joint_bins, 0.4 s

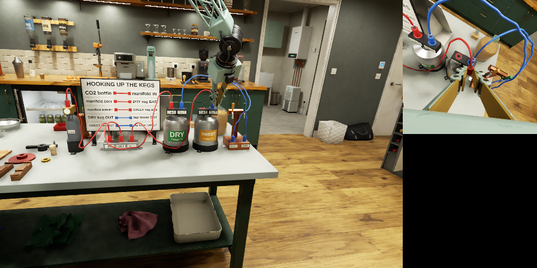R joints -21 54 80 54 43 -129, 902 538 282, 4 61 -79, 93 26 24, 17. Torso joints 225. Camera 613 -580 497, 18 93 -33, 98 -18 5

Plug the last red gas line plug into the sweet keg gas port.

130 125 150 183 143 120 1 128
